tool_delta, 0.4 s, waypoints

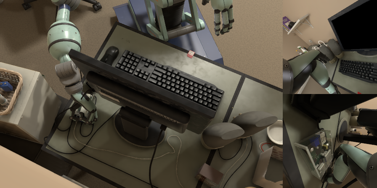R -250 1222 341, -34 60 -72, 94 22 -26, 11, tips 16 29 106, 17 65 108, 6 43 74, -10 40 66. L 209 910 604, 0 100 0, -33 0 94, 96, tips 15 12 123, 21 -106 124, 4 -106 125, -13 -107 122. Camera 1240, -2 94 35, 100 2 0

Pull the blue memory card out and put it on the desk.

R501501501500500500497t501502499i500495498m500500498r500500499 L500500500
